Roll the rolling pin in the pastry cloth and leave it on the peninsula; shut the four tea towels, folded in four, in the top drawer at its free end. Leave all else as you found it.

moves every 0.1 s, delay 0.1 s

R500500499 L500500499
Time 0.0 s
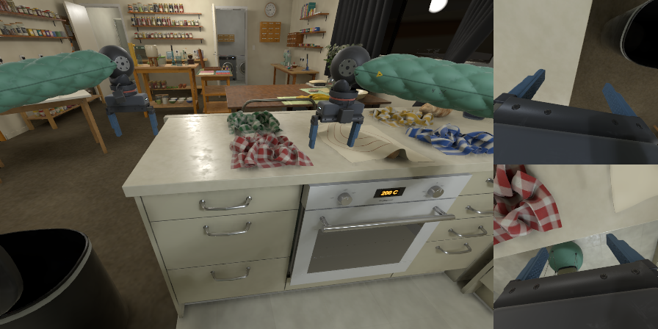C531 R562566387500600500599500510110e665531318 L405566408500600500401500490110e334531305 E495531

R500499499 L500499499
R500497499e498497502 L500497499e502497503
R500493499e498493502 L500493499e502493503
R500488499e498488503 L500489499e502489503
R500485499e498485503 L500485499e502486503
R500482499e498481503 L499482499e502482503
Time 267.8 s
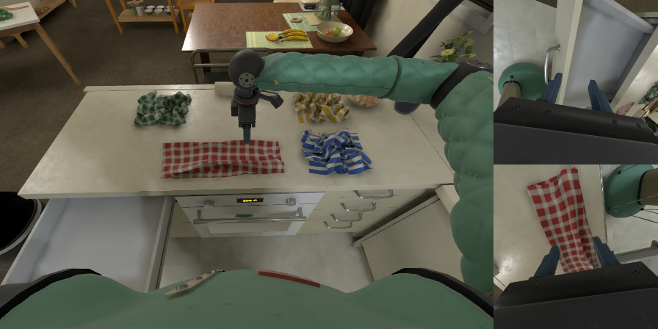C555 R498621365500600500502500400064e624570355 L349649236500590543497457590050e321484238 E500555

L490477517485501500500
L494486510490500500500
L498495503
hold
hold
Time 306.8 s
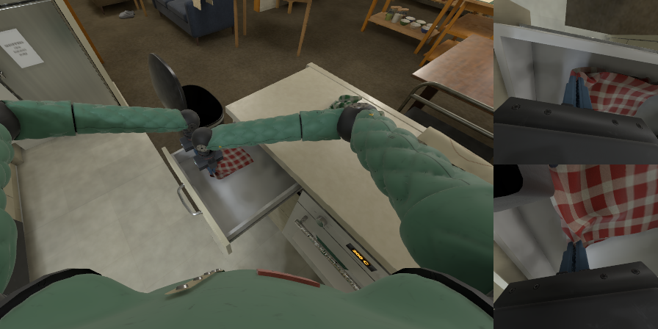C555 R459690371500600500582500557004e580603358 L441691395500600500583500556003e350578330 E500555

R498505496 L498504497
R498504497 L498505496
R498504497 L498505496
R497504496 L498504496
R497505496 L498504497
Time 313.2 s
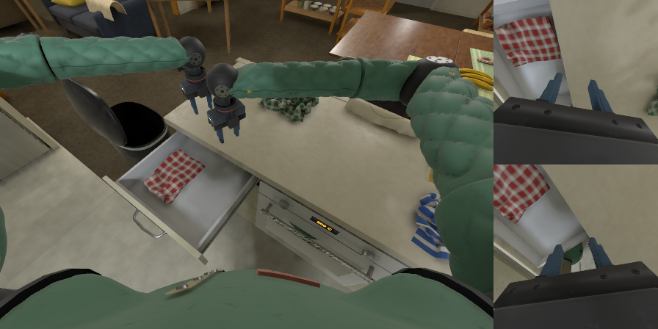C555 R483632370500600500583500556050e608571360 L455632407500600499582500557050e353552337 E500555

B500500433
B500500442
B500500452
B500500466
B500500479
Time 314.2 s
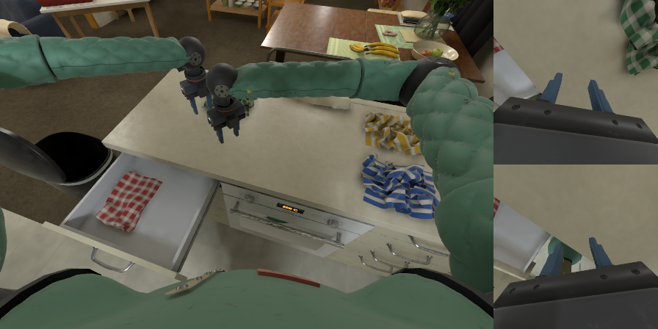C555 R483632370500600500583500556050e608572360 L455632407500600499582500557050e353552337 E500555

R504501507500508500500 L501501504500498500500 B500500500
R505502514500515500500 L499502509500496500500
R506503518500519500500 L499502512500495500500
R506502517500519500500 L499502511500495500500
R506502518500519500500 L498502512500495500500
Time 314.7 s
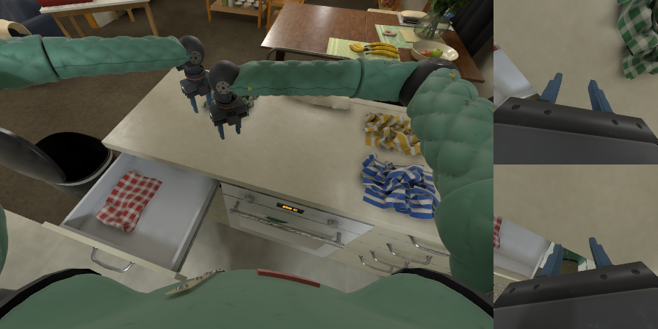C555 R484632376500600500593500537050e609573360 L454633411500600499579500561050e354553338 E500555

R506502517500518501500 L499502511501495500500
R506503517501519500500 L499501511501495500500
R506502518501519500500 L499501511500496501500
R506502518500519500500 L499502512500496501500
R507502518500519500500 L499502512500495500500
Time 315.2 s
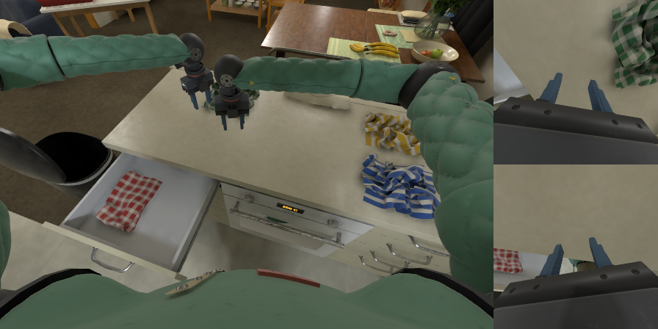C555 R487633386500600500600500504050e609574359 L453633417500600499574501568050e357554340 E500555

R506502518501519500500 L499502511501495500500e508499506
R505502517501518500500 L498502511501495500500e507500505
R506502517500519500500 L499501512501495500500e510502507
R506503517500519501500 L499502512500495500500
R506502518500519501500 L499502512500495500500
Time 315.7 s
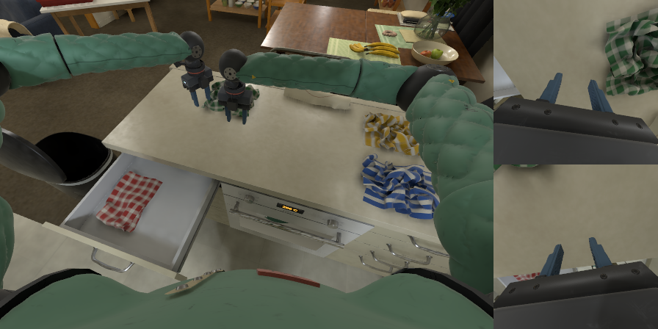C555 R489635394500600500596500473050e609576359 L451635423500600500568500574050e358555342 E500555

R506503517500518500500 L498503511500495500500
R506501518501519500500 L499502511500495500500
R506502518501519500500 L498502511500495500500
R506502518500519500500 L499502511501496501500
R505502517500518500500 L499502512501496501500
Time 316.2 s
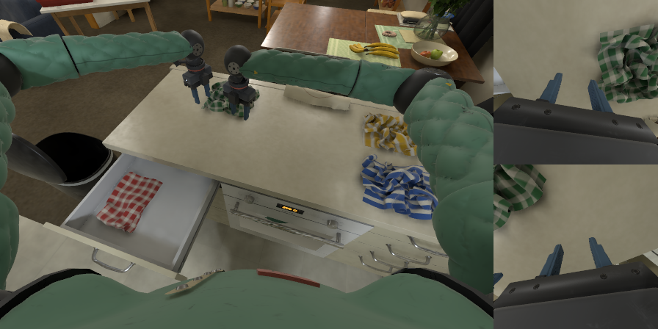C555 R491637405500600500581500441050e609578358 L450637430500600499561500580050e361557344 E500555

R506502517500519500500 L499502512500495500500
R506502518501519500500 L498502511500495500500
R506502518501518500500 L498501511501495500500
R505502517500518500500 L499501511501495500500
R506502517500519500500 L499502511500495500500e512502508
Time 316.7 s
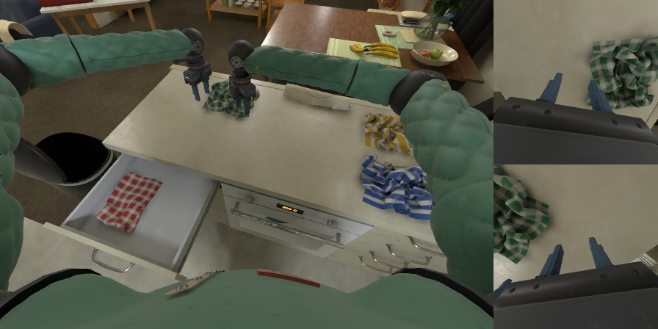C555 R494638415500600500554500416050e606579359 L449638437500600500553500585050e365558346 E500555

R506503518500519500500 L499502512500495500500e513502508
R507503518501519500500 L499501512500495500500e513503508
R505500518501519500500 L498501511500495500500
R506503517500519500500 L498504510500495500500
R505501518500519500500 L498502512501495500500
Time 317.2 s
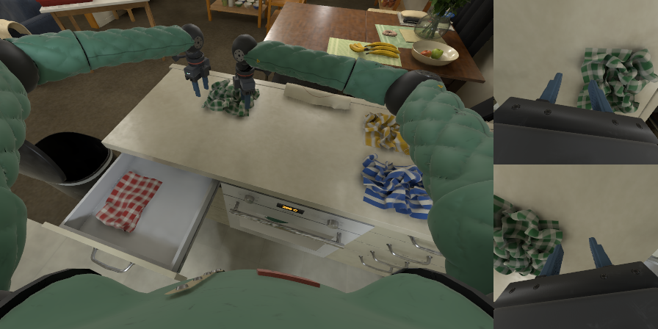C555 R496638424500600500525500403050e605579359 L448637443500600499546500589050e368557348 E500555

R505502517501518500500 L499502512501496501500
R506503517501519500500 L499502512500496501500
R507502518500519500500 L499501511500495500500
R506502518500519500500 L498501511501495500500
R505501518501519500500 L498501511501495500500
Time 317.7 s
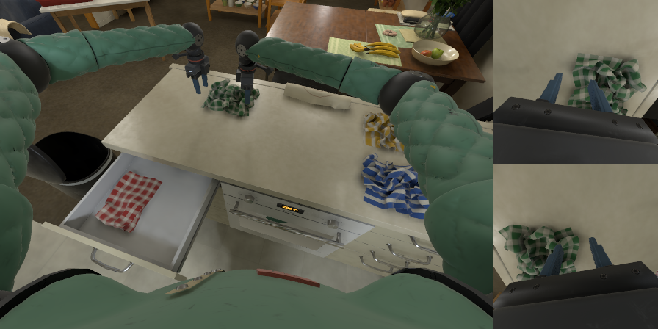C555 R499639434500600500491500400050e601580360 L446639450500600499538501592050e372558350 E500555

R505502516501517500500 L499501510500496500500
R504501509500511500500 L500501506500497500500
hold
R501500499
L500499499
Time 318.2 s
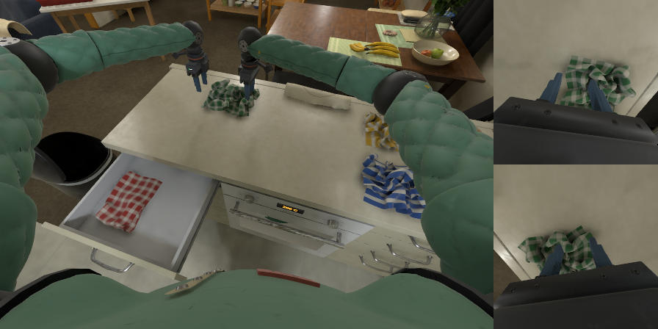C555 R501639441500600499467499405050e598581361 L446639454500600500532500595050e375559351 E500555

hold
hold
hold
R502500499 L501500499
hold
hold
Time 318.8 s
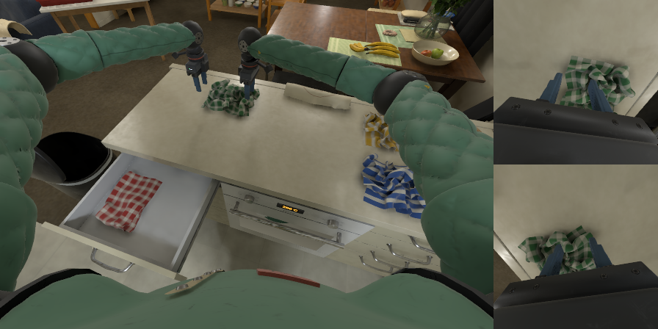C555 R501639441500600500468500405050e598581361 L446639454500600500532500595050e375559352 E500555

L501500499
hold
R500507501501498501500 L500506502e510503504
R500518505501494501500 L498518507500499500500e515509506
R501528507500491500500 L496527510500498500500
R501531508500491500500 L496532512500498500500
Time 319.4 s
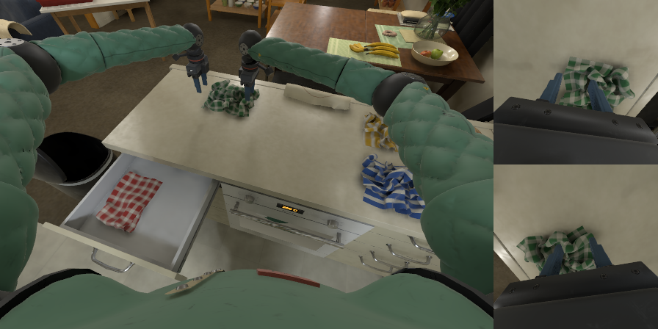C555 R501643442500600500471500404050e598582361 L445643456500600500532500595050e377561353 E500555

R500528506501493500500 L496528510501498501500
R500525502 L499525503
R500523499 L501523498
R500522499 L501522498e513513504
R499519499 L501518499
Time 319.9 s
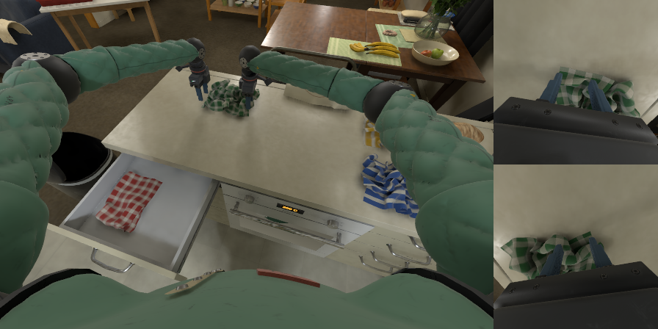C555 R501657445500600501481500402050e594588360 L444657460500600500529500596050e382569354 E500555

R499514500 L502513499
R498508501 L503509498
R497507500 L503507498
R498507499 L502505498
hold
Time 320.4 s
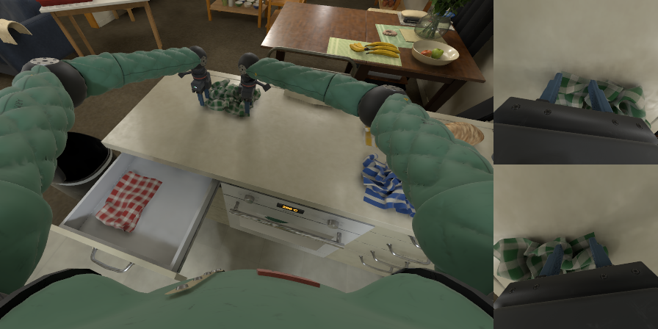C555 R499663445500600501481501402050e592590360 L444663460500600500529500596050e384571354 E500555

R500500499500499500497
R501500499500499500496
R501500499500500500508
hold
L501500499
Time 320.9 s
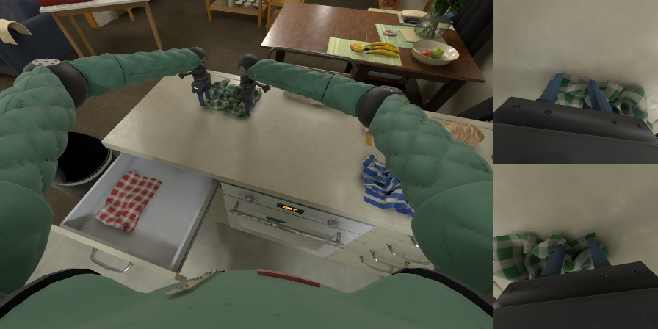C555 R499664445500600501481501402046e591591360 L444664459500600500529500596050e384572354 E500555

hold
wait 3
R500502498 L501502499
R500503499 L501503499
R501504499 L501504498
R501504499 L500503498
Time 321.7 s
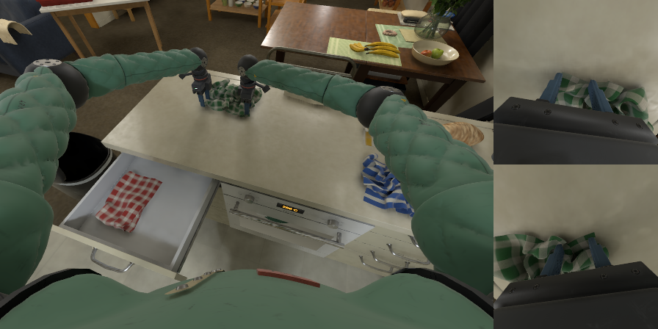C555 R499665445500600501481501402048e591591360 L445665460500600500529500596050e384572354 E500555

R501504498 L500503498
R501504498
R501504499 L501503499
R501504499499500500493 L501504499499500500492
hold
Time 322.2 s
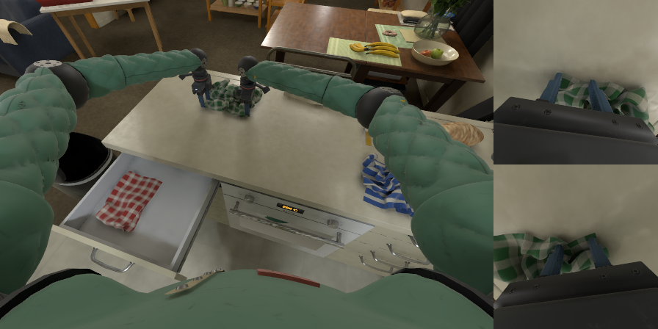C555 R499665446500600501481501402048e591592360 L445665460500600501529499596050e384572354 E500555

hold
hold
hold
L500503498
R501504498499500500493 L500503498500500500493
hold
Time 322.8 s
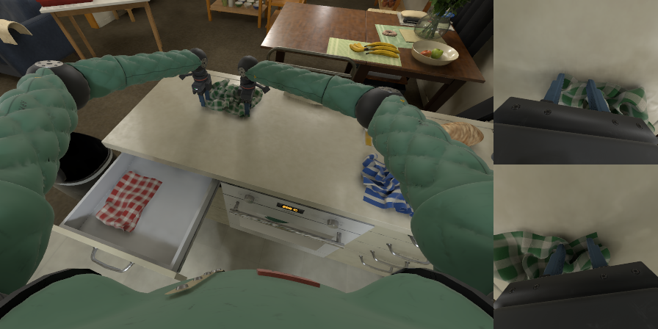C555 R499665446500600501481501402041e591592360 L445665460500600500529500596043e384573355 E500555

hold
L500504498499500501500
R501503498499500500493 L500504498499500501492
hold
R501504498 L500503497
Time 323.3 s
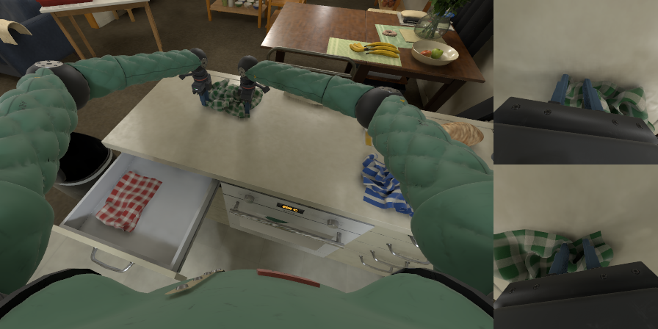C555 R499665446500600501481501402028e590591360 L445665460500600501529499596028e384573355 E500555

hold
R501504498500500500493 L500504497500500501493
hold
L501504498499500500500
hold
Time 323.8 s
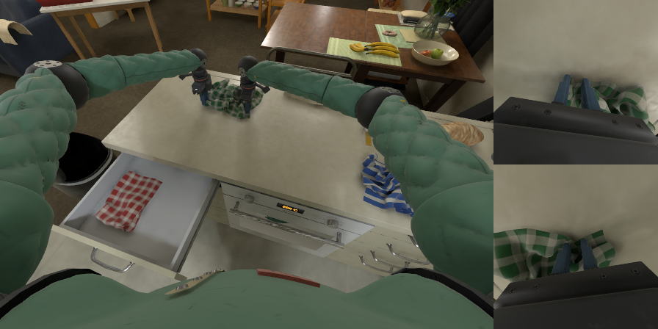C555 R499665446500600501481501402021e591592360 L445665460500600501529499596022e384573354 E500555

R501503498499500500493 L500503498499500500492
hold
R501504498 L500504498
L501504498500500501500
R501504497499500500494 L501504498500500501492
L501503498
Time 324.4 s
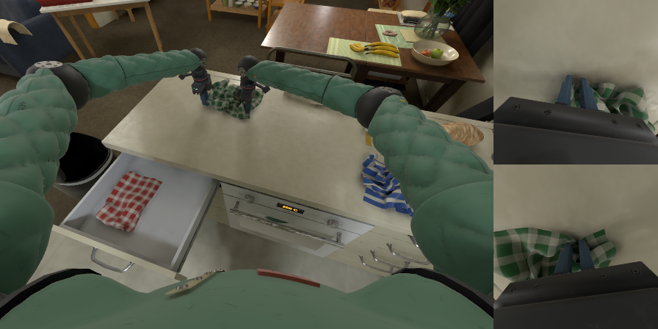C555 R499665446500600501481501402014e591592360 L445665460500600500529499596016e384573355 E500555

R501504498 L500503498
L500504498
R501504498500500500495
hold
hold
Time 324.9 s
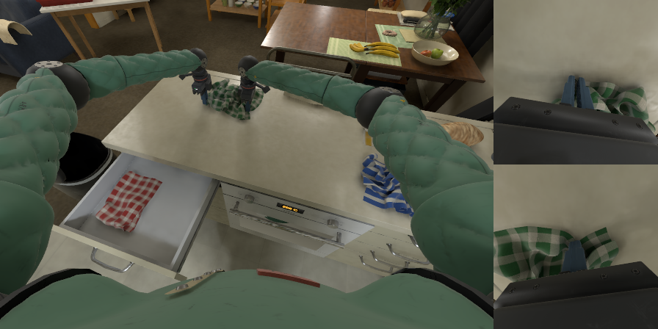C555 R499665446499600501482501402000e591592360 L445665460500600500529499596006e384573355 E500555

hold
L500503498
hold
L500504498
hold
R501503498
hold
R501504498
hold
L500503498
hold
L500504498
hold
hold
hold
hold
hold
hold
hold
hold
hold
hold
L500503498
hold
L500504498
hold
hold
hold
hold
hold
hold
hold
hold
hold
hold
hold
L500503498
hold
L500504498
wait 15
R501503498 L500502498
R501498497 L499497497
R501491495 L498490496
R501485494 L498484496500500500495
R501480494 L497481496
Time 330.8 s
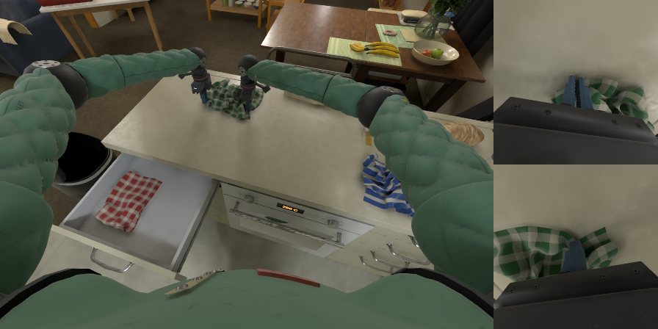C555 R499664445499600501482501402000e592591359 L444663459500600500529500596005e383572354 E500555

R502475490 L495475495
R503468486 L492468494e493485499
R503467484 L492466493e493483500
R501480489 L495480495
hold
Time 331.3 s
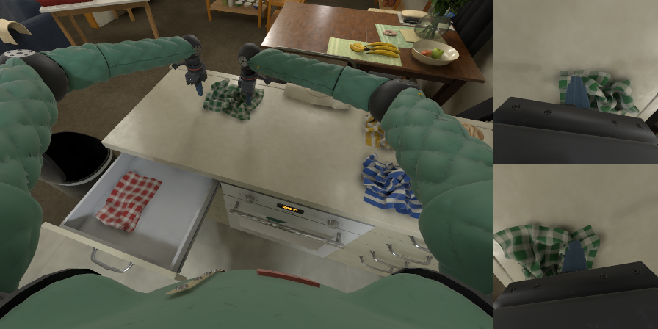C555 R500650440499600501482501402000e598585360 L441650457500600501529499596000e376564351 E500555

R501501500 L501501500
hold
hold
hold
hold
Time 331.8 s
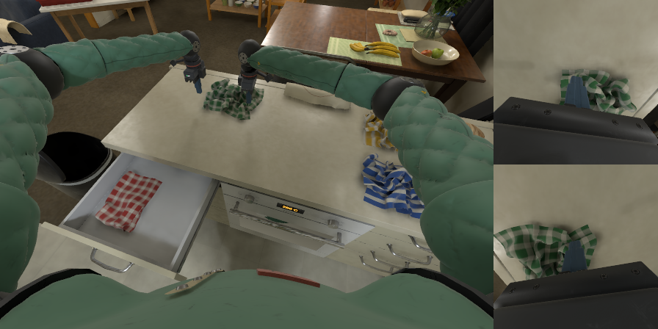C555 R500648439500600501482500402000e599584359 L441648457500600500529500596000e376563351 E500555

R501501498 L501501497
R500510493500499500500 L503510492500498500500
R499518487500498500500 L504519486500496500500
R498523483500498500500 L504523482500495500500
R498521484500498500500 L504522483500495500500
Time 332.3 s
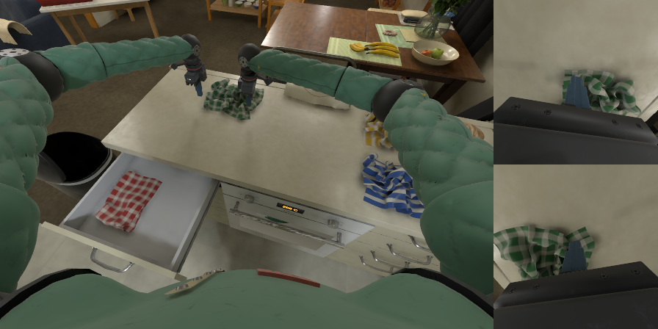C555 R500652436500600501483500401000e600586359 L441652454500600500526500596000e374565351 E500555

R499519489 L504518488
R499513497 L503513495
R499511501 L503511499
R499511501 L503511499e510505504
R499510501 L503510499
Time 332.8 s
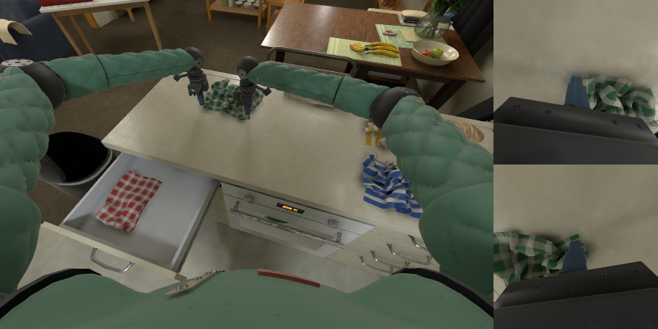C555 R499660433500600500485500401000e600590358 L443660450500600500522500598000e373570349 E500555

R500509501 L502508499
R500506499
L501501499
L501500499
hold
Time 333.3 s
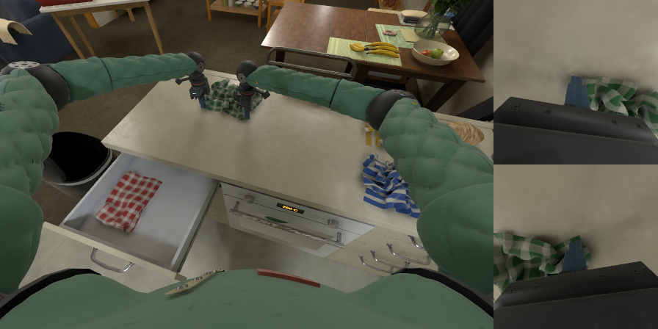C555 R498664433500600500485500401000e598592357 L443664450500600500522500598000e375571350 E500555

hold
R501501499
R501502499 L501501499
R501503499 L501502499
R501503499 L501503499
R500503499
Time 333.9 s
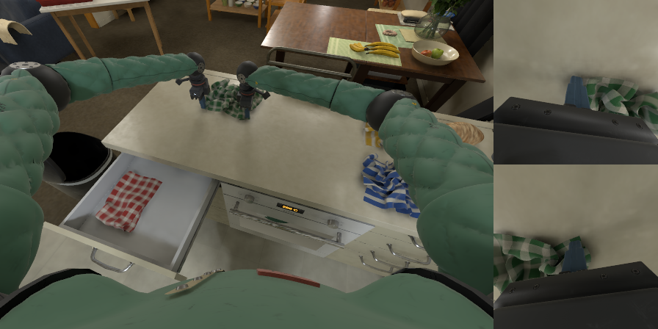C555 R498665434500600500485500401000e598592357 L444664450500600500522500598000e375571350 E500555

R500502499 L501502499
R501502499 L500503499
R501503499
R502503497500501500500 L498502497
R504504492500502500500 L493502495500501500500
